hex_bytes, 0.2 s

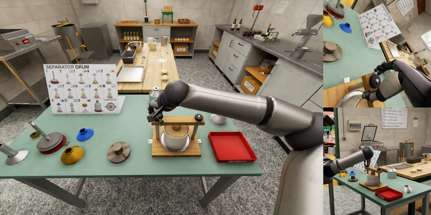R -20 369 348, 0 100 0, -54 0 84, 54, tips 13 6 105, 20 72 106, 5 73 105, -9 33 55. Base. Camera 553, 0 66 75, 100 0 0

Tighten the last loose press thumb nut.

7DF812805800800800527800800800800800800800800800800800800800800800
